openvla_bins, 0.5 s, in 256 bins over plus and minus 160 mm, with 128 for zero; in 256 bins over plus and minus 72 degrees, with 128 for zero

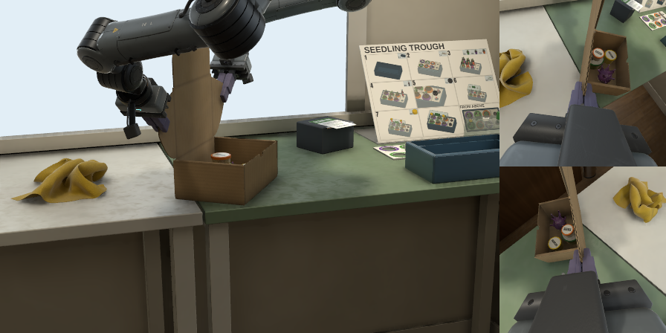R -73 -180 1916, -24 82 -52, -94 -7 33, 6. L -188 -90 1601, 27 42 87, 94 7 -33, 6. Base. Camera 521, -2 -96 -27

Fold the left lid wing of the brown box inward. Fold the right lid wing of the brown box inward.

145 131 118 129 161 138 1 147 128 126 127 95 119 1 128 128 128
